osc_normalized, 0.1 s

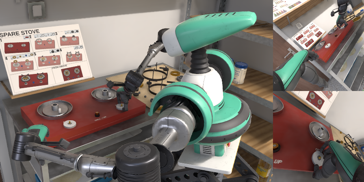R 434 -83 62, 1 1 -100, 73 -68 0, 29, tips 15 16 109, 16 77 111, 7 45 63, -10 43 56, -22 42 51. L 478 382 120, 23 -32 -92, -52 76 -39, 90, tips 15 6 125, 21 -99 126, 4 -99 125, -12 -100 122, -28 -99 104. Base. Camera -115 938 729, 38 -81 -44, -89 -44 5

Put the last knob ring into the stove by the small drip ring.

[0.000, 0.000, 0.000, 0.000, 0.000, 0.000, 0.44, 0.000, -0.012, 0.006, -0.001, 0.017, 0.004, 0.000, 0.000, 0.000, 0.000, 0.000, 0.000, 0.000, 0.000, 0.000, 0.000, 0.000, 0.000, 0.000, 0.000, 0.000, -0.87, 0.000, 0.000, 0.000, 0.000, 0.000, 0.000, 0.000, 0.000, 0.000, 0.000, 0.000, 0.000, 0.000, 0.000, 0.000, 0.000, 0.000, 0.000]
